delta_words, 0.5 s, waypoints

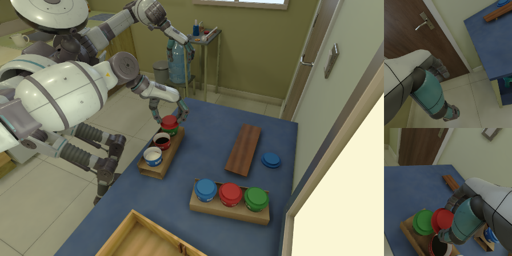R -98 479 587, 2 100 1, 99 -2 13, 53, tips 21 19 153, 30 91 154, 5 93 154. L -79 466 1086, 0 100 0, -98 0 18, 80, tips 21 -7 153, 30 -108 155, 6 -108 154. Camera 631, -2 67 74, 100 3 0

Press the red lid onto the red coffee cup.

R left 10 up 5 near 35 cw 1 tipleft 1 close 14t500504499i500497500m500499500 L away 1 tipaway 0 open 1t500501500i500500500m500500500
